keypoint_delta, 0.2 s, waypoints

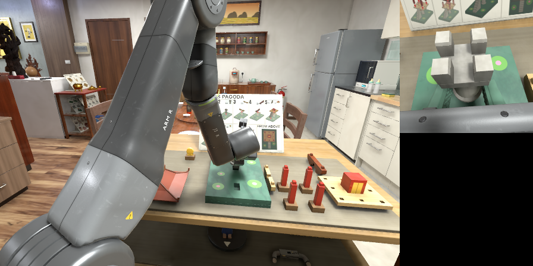R 139 348 694, 9 59 80, 99 0 -12, 39. Base. Camera 1299, 0 34 94, 100 0 0

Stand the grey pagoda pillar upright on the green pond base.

R497503502542502494465502503 B500500500
